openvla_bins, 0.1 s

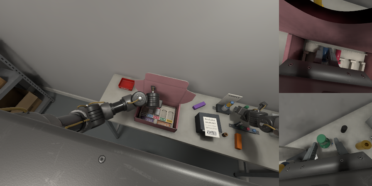R 677 117 832, 35 -8 93, 85 45 -28, 56. L 92 71 855, 11 16 98, 96 24 -15, 18. Base. Head 15 58. Camera 794, 0 -54 -84

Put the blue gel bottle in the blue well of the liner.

128 128 128 128 128 128 130 128 129 129 126 127 128 0 128 128 128 128 128
